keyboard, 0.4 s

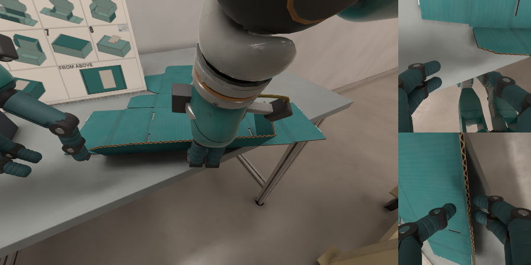R 0 197 183, -16 91 37, 2 38 -92, 21, tips 0 -20 145, 12 18 147, -12 18 147. L -200 167 126, 15 99 2, 99 -15 8, 60, tips 0 39 146, 12 -39 147, -12 -38 147. Base. Head 0 44. Camera 246, 0 70 72, 100 0 0

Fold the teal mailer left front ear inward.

R> x16 thumb 0 6 0 index 0 -7 0 middle 0 -7 0 L> d2 f21 w2
